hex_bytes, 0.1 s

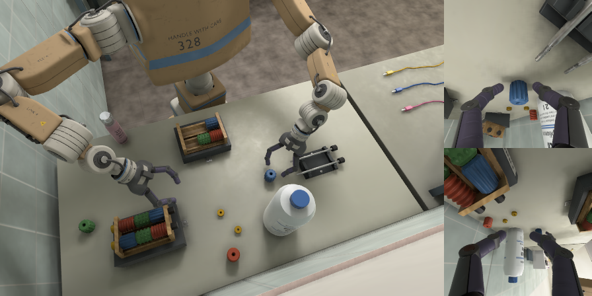R -142 721 221, 64 76 -8, 12 0 99, 40, tips 0 -29 146, 0 28 146. L 195 848 343, -36 84 -41, 75 0 -66, 50, tips 0 34 146, 0 -33 147. Base. Camera 882, 0 90 45, 100 0 0

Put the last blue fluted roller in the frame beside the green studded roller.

800800800800800800AD78008008008008008007EB7FF80880080080099E800800800800800800800800800
